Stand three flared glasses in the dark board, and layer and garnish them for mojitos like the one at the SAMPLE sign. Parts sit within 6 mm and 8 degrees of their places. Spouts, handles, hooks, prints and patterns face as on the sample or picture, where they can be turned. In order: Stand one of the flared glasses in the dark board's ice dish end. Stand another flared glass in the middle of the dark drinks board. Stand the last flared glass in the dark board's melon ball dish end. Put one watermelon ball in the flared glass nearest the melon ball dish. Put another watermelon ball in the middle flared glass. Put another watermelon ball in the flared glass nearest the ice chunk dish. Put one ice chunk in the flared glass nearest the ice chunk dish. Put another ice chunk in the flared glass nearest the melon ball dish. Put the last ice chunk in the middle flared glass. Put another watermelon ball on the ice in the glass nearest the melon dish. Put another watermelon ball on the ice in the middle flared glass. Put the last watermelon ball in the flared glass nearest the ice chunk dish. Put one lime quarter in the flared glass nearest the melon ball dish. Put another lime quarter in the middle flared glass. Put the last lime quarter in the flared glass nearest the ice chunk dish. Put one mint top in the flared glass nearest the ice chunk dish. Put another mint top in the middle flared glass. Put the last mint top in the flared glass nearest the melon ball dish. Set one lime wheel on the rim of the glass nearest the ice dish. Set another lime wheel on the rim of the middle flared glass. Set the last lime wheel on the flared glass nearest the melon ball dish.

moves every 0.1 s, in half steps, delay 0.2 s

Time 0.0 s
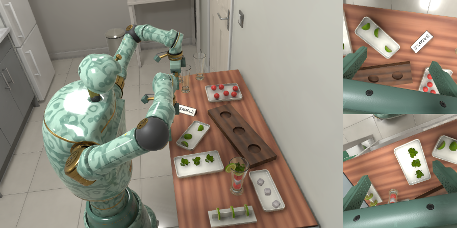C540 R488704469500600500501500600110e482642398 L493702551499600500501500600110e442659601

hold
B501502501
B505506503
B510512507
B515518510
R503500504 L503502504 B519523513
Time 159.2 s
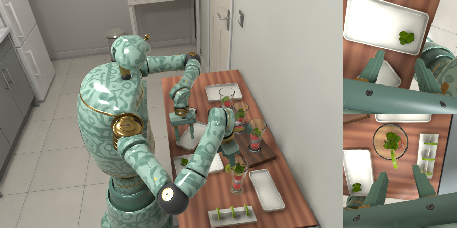C540 R542716435516598507536500407044e493690379 L500744492504595470401499484055e513692580

L498528488
hold
L498500502498500500500
hold
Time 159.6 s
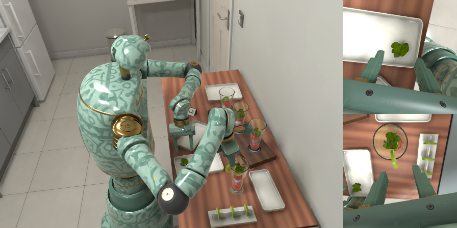C540 R542716435516598507536500407044e493690379 L499752485502595470400500492055e513700572

hold
L498520498500496500500
L497544496500494500500
L498560490500494500500
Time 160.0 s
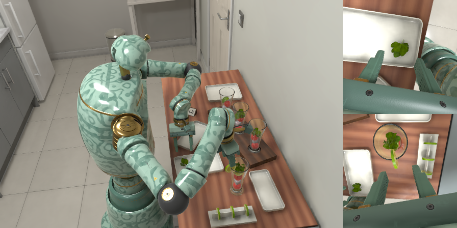C540 R542716435516598507536500407044e493690379 L499752485502595469400500492055e513701573

L499564486
L501556485500498498500
L502540489500498498500
L499520494
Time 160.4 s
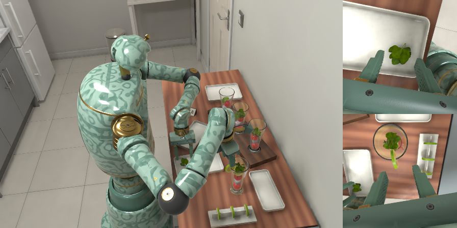C540 R542716435516598507536500407044e493690379 L498765483503595469401499489055e511709571

hold
hold
hold
L500500500500500500483
hold
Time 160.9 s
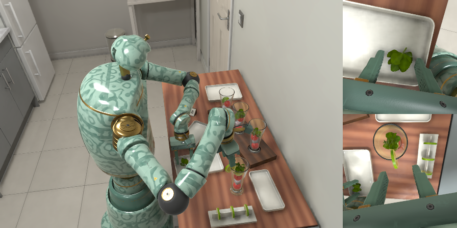C540 R542716435516598507536500407044e493690379 L498769482504595469401500488055e510713570

hold
hold
hold
hold
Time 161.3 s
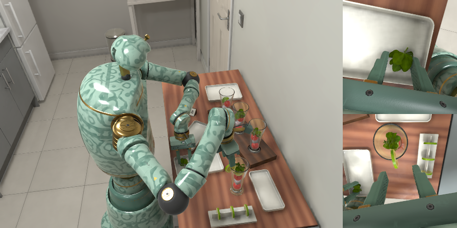C540 R542716435516598507536500407044e493690379 L498769482504595469401500488039e510712570

L500476500e502490500
L500448500
L500418502
L501400506500496500500
